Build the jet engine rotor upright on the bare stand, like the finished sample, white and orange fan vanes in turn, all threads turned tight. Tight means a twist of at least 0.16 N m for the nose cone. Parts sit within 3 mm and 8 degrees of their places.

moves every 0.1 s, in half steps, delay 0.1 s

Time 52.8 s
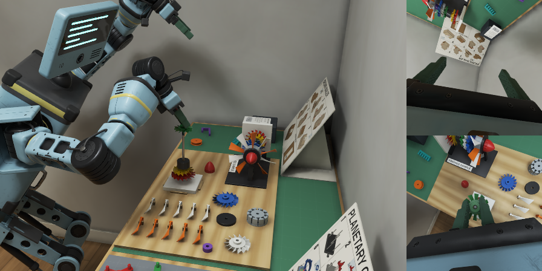C523 R489621551548585522541500409021e435619482 L489562620571570508489500599110e415571665

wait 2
R499504502
R499506502
R501510503
R502512501
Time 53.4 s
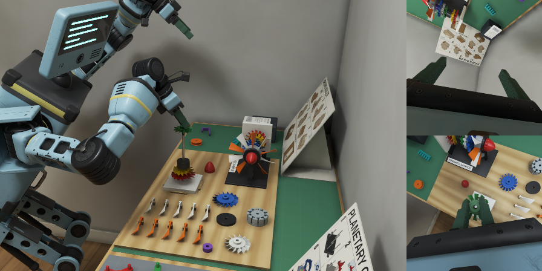C523 R489622551548585522541500409021e435619482 L489562620571570508489500599110e415571665

R500512500
R498510499
R500510500
R500512500
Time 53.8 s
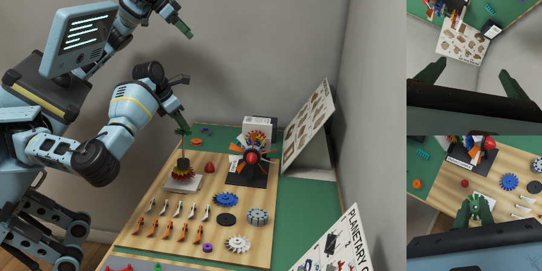C523 R489624551548585522541500409021e435620482 L489562620571570508489500599110e415571665

R500512500
R500512500
R500510500
hold
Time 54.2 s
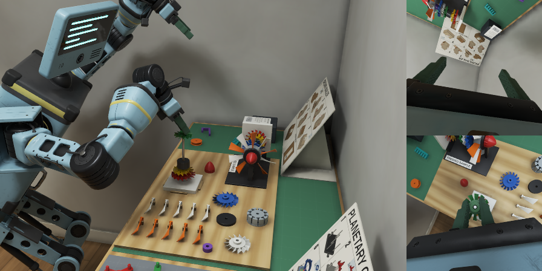C523 R489627551548585522541500409021e434622481 L489562620571570508489500599110e415571665

hold
hold
R500512500
R500530500
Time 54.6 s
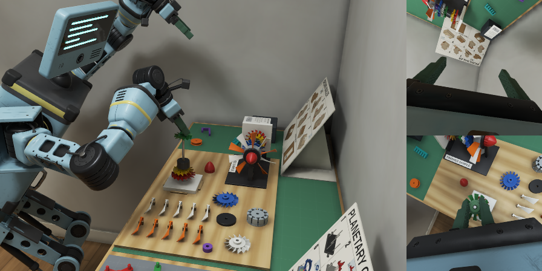C523 R489627551548585522541500409021e434622481 L489562620571570508489500599110e415571665

R500556500
R500574500
R500576500
R500566500
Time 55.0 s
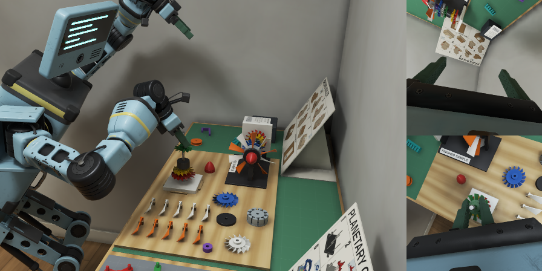C523 R489640551548585522541500409021e433628478 L489562620571570508489500599110e415571665

R500544500
R500524500501500498515
R500510500
hold
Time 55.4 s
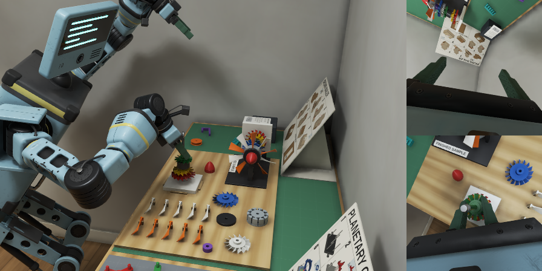C523 R489649551549585522541500409036e430633476 L489562620571570508489500599110e415571665

hold
hold
R500500500
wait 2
R488492494e493488492
R473482486
R458470476
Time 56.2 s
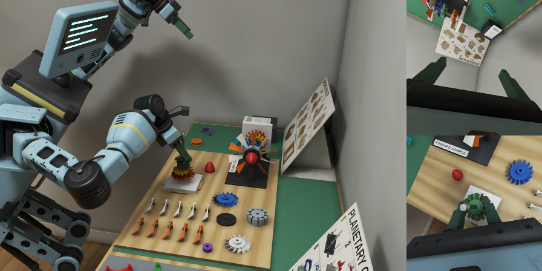C523 R488648551548585522541500409036e430632475 L489562621571570508489500599110e415571665

R453466465500500500506
R479476449
R515492436
R545504424
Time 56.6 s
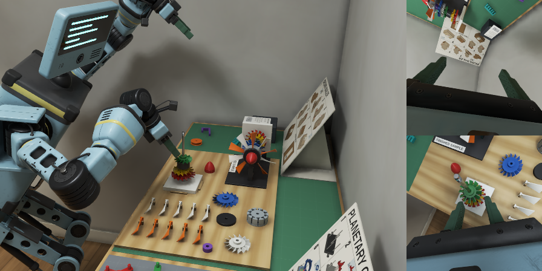C523 R481642543549584522541500409042e423629469 L489562620571570508489500599110e415571665

R559508416
R562508410
R562508410
R562508410
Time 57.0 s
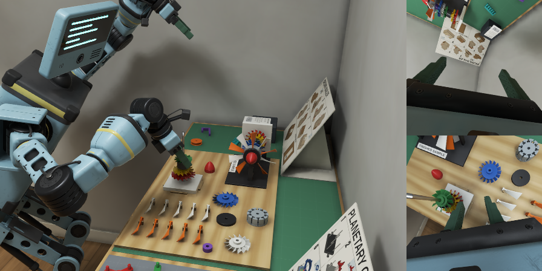C523 R492643526548585522541500409042e417630464 L489562620571570508489500599110e415571665

R564510411e492494494
R563510413e500496500
R561510412
R560516414
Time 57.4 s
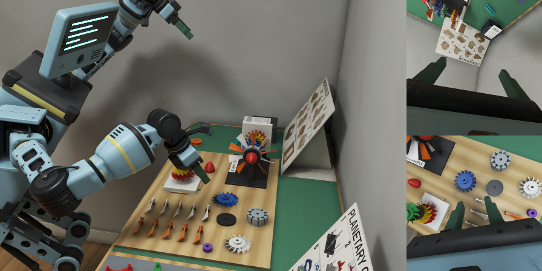C523 R505645506548585522542501409042e416630463 L489562620571570508489500599110e415572665

R560522414
R562530415
R560538418
R554548425
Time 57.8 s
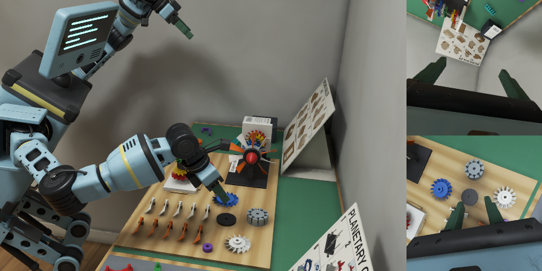C523 R518650487548585523542501409042e420631466 L489562620571570508489500599110e415571665

R550552433
R537544449
R524530470
R511514488
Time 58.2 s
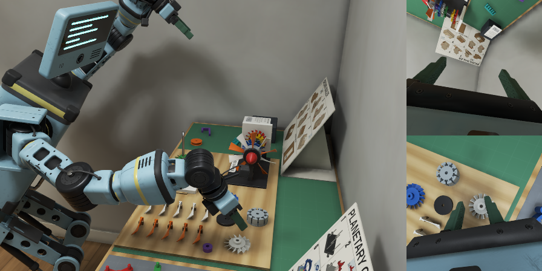C523 R527660473548585523542501409042e427632473 L489562620571570508489500599110e415571665

R504504497
hold
hold
R499510502500500500492
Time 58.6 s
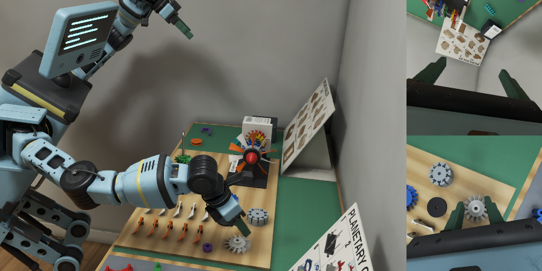C523 R529662471548585522542500409042e429632474 L489562620571570508489500599110e415571665

R496520500
R496530500
R496534500
R497532501
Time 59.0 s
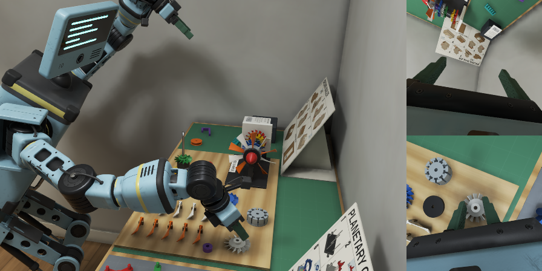C523 R528666471548585522542500409034e428634473 L489562620571570508489500599110e415571665

R499524502
R499512502
hold
hold
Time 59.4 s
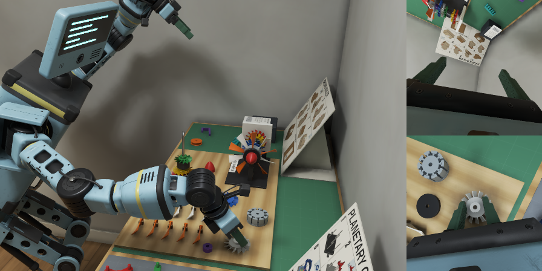C523 R528670472548585522542500409034e427636472 L489562620571570508489500599110e415571665

R500500500500500500466
hold
hold
hold
hold
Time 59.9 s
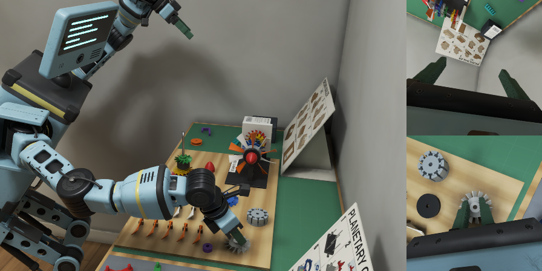C523 R528670472548585522542500409021e426636472 L489562620571570508489500599110e415571665

hold
R500486500
R499466502
R495436509
R492416520
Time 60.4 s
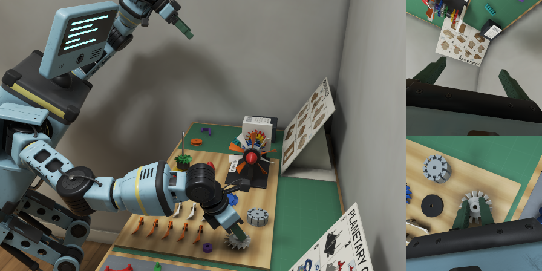C523 R528666472548585522542500409021e427635472 L489562620571570508489500599110e415571665

R484406532
R478408543
R474410550
R471416557
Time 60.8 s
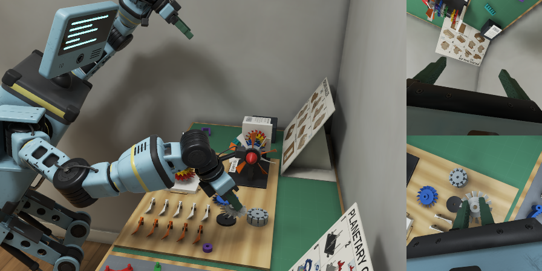C523 R524646479548585522541500409021e426629471 L489562620571570508489500599110e415571665

R466424566
R463436576
R460450583
R457462588e498488499
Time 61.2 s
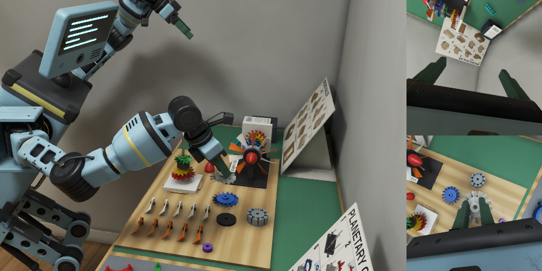C523 R516630497549585522541500409021e425624471 L489562620571570508489500599110e415571665

R455470592e498488499
R453476593
R453482593
R454480593
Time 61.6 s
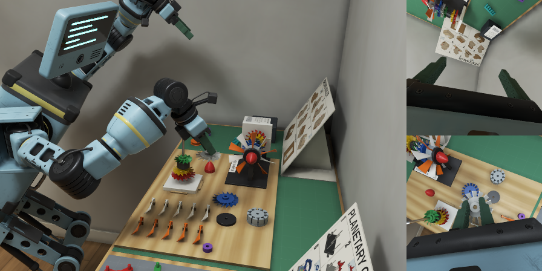C523 R506624516549585522541500409021e426622471 L489562620571570508489500599110e415572665

R454482593
R454480593
R454480593
R454482593
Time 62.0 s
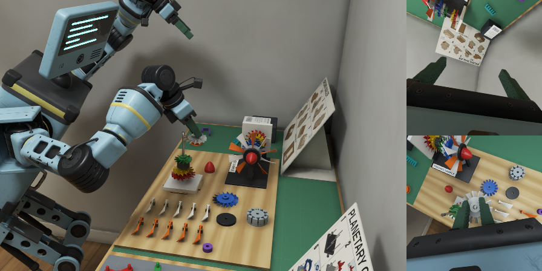C523 R497620534549585522541500409021e429620475 L489562620571570508489500599110e415572665

R461488581
R468496562
R482510536
R493522514
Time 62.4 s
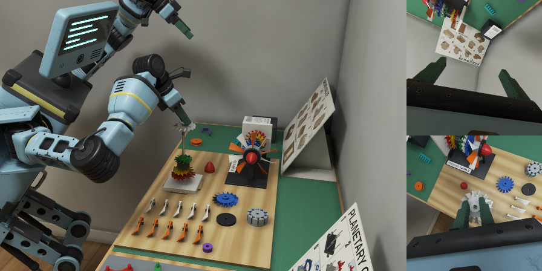C523 R489619550549585522541500409021e435618482 L489562621571570508489500599110e415572665

R498518504
hold
hold
hold
R500504500
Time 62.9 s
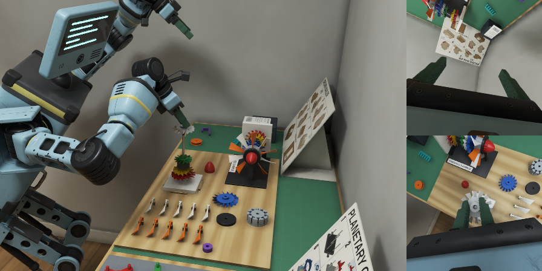C523 R489621551549585522541500409021e435619482 L489562620571570508489500599110e415572665

R499508502
R499510502
R500510500
R500512500
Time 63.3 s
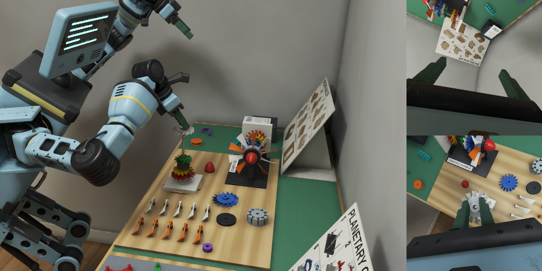C523 R489623551549585522541500409021e435620482 L489562620571570508489500599110e415572665

R500512500
R500510500
R500510500
R500512500
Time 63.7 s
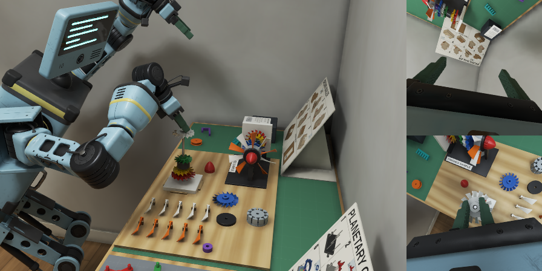C523 R489625551549585522541500409021e435621481 L489562620571570508489500599110e415572665

R500512500
R500508500e496496495
hold
hold
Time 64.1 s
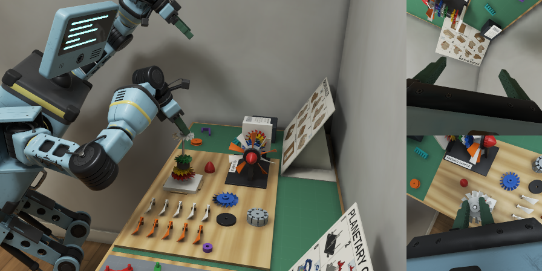C523 R489627551549585522541500409021e434622480 L489562620571570508489500599110e415571665

hold
R500510500
R500524500
R500546500
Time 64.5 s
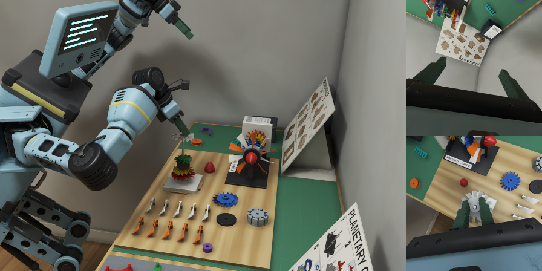C523 R489629551549585522541500409021e434622480 L489562620571570508489500599110e415571665

R500562500
R500562500
R500552500
R500534500
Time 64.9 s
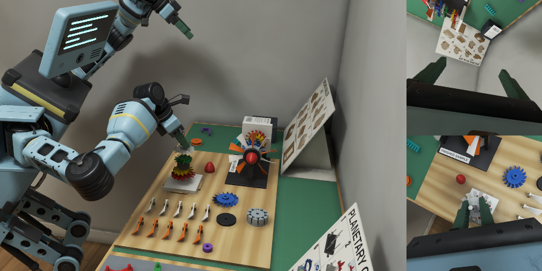C523 R489642551549585522541500409021e431629477 L489562620571570508489500599110e415571665

R500520500500500500515
R500508500
hold
hold
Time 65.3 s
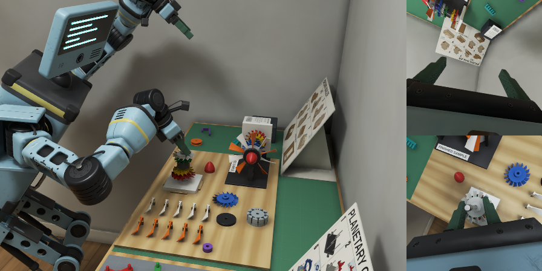C523 R489645551549584522541500409036e431630476 L489562621571570508489500599110e415571665

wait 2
R488494494
R472484485
R456470473
R450462461500500500506
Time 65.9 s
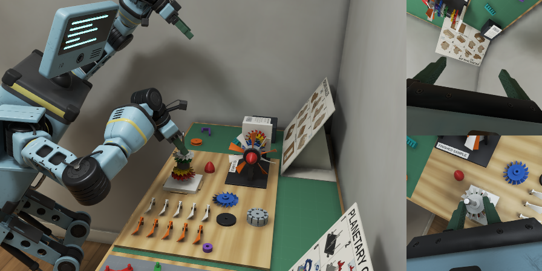C523 R486643550549585522541500409036e429629475 L489562620571570508489500599110e415571665

R472470436
R504486417
R532502406499500502500
R547508409e459498470
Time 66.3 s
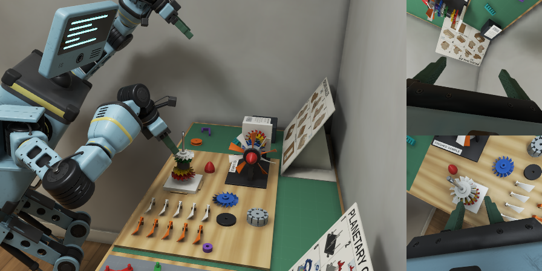C523 R481637537549584522541500409042e420627466 L489562621571570508489500599110e415571665

R553514428
R553518449
R541518472
R531514487
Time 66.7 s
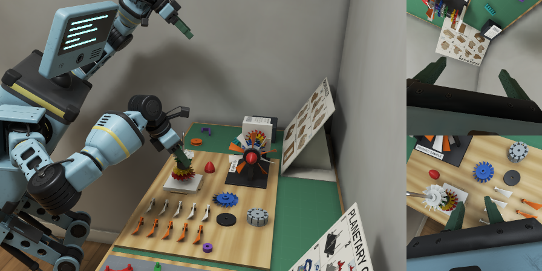C523 R491640521548585522541500409042e415628462 L489562620571570508489500599110e415571665

R541520494
R561534495
R578550506
R586558517
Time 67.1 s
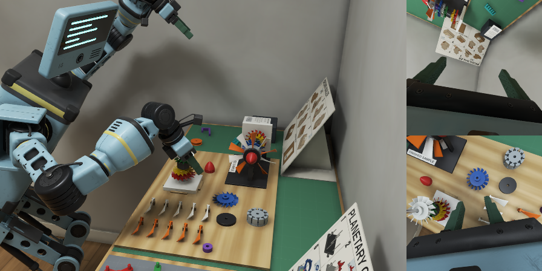C523 R501645519548585522541500409042e419630465 L489562620571570508489500599110e415571665

R585564528
R576560532
R556546527
R536530518
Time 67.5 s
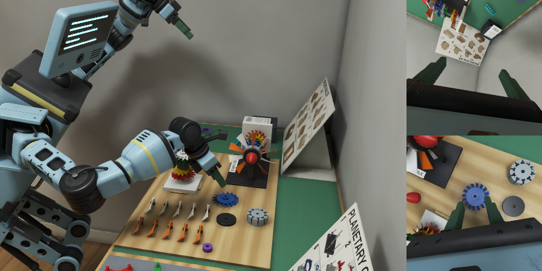C523 R520659525548585522542500409042e431636477 L489562620571570508489500599110e415571665

R516512508
hold
hold
R502510501501500498492
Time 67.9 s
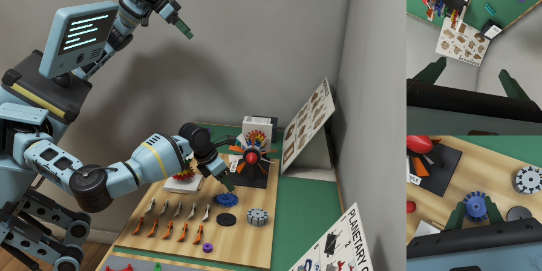C523 R523662526548585521541500409042e432637478 L489562620571570508489500599110e415571665

R502522501
R500532500502500501500
R499534502
R500530500
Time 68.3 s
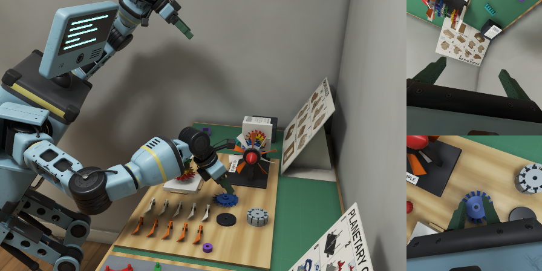C523 R523666526548585522542500409034e431639478 L489562620571570508489500599110e415571665

R500524500
hold
R500504500
hold
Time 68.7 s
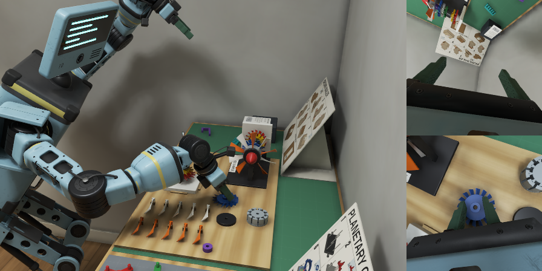C523 R523671526548585522542500409034e431641478 L489562620571570508489500599110e415571665

R500500500500500500466
R500500500
hold
hold
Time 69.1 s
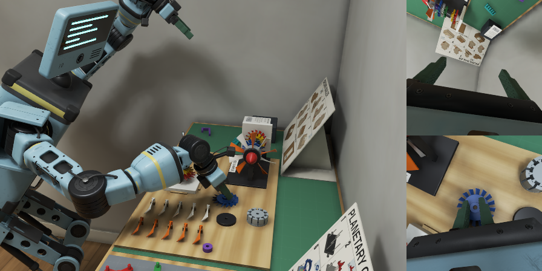C523 R523671526548585522542500409020e431641478 L489562620571570508489500599110e415571665

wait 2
R500486500
R499468502
R495438504e506470501
R490416506e508460502
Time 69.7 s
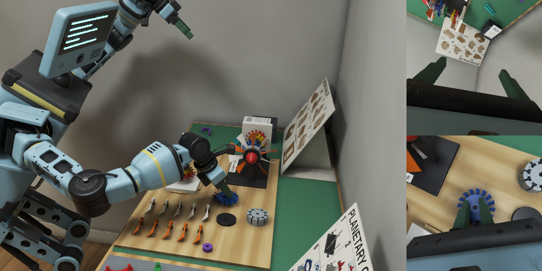C523 R523668526548585522541500409020e431640478 L489562620571570508489500599110e415571665

R483402511
R478402516
R475402519
R472402519
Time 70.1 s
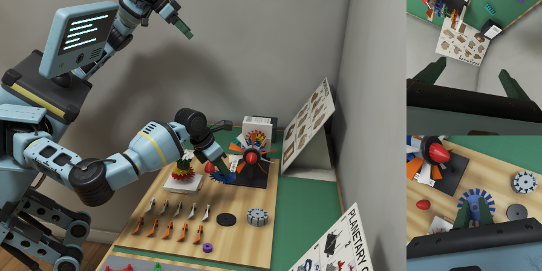C523 R519646529548585522541500409020e433629479 L489562620571570508489500599110e415571665

R470404523
R467406526
R461414527
R461428527
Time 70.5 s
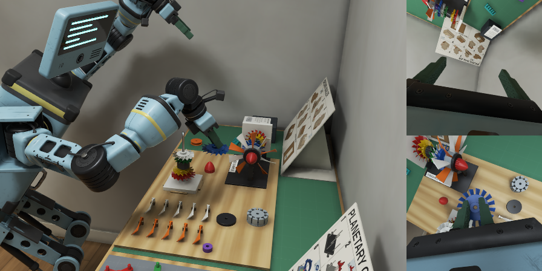C523 R513627534548585522541501409020e435622482 L489562620571570508489500599110e415571665

R468452524
R475472519
R477480515
R471482521
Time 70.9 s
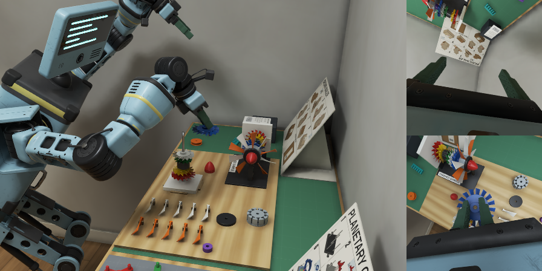C523 R506616539548585522541500409020e436617484 L489562621571570508489500599110e415571665

R452488536
R435498548
R437516544
R449532534499498502500e493508487
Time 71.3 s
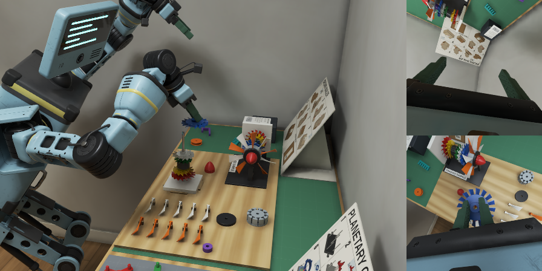C523 R496613546549584522541500409020e436616484 L489562620571570508489500599110e415571665

R472538519e494508490
R489532508e496516491
R499518502500500500500
hold
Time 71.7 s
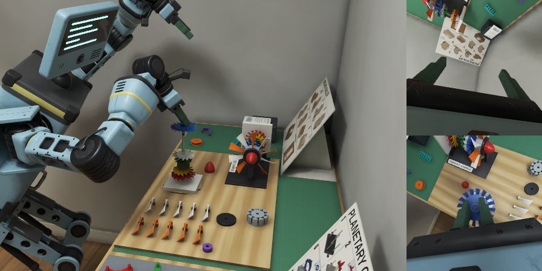C523 R489620551548585522542500409020e435618482 L489562620571570508489500599110e415571665

hold
R500500500
hold
R499504502
R498506504
